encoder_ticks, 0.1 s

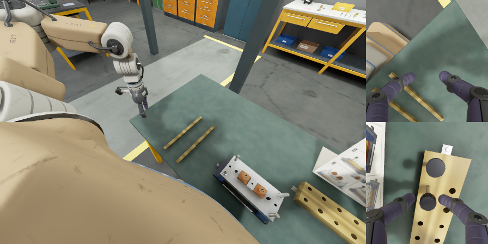R joints 90 50 -126 47 -62 24 -85, 410 -570 98, 0 0 -100, -100 3 0, 35, tips 0 -27 146, 0 25 147. L joints 114 70 -123 123 -77 1 1, 287 416 172, 0 0 -100, 76 65 0, 36, tips 0 27 146, 0 -26 147. Torso joints 615. Base. Head 35 55. Camera 75 41 634, 47 33 -82, 58 -82 0
3077,2615,613,2582,1343,2318,1082,35,0,-27,146,0,25,147,3349,2847,643,3446,1176,2061,2059,36,0,27,146,0,-26,147,615,0,0,2048,2449,2673

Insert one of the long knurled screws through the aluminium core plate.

3079,2617,617,2591,1341,2312,1086,35,0,-26,146,0,25,147,3349,2847,643,3446,1176,2061,2059,37,0,26,146,0,-26,147,615,0,0,2048,2449,2673
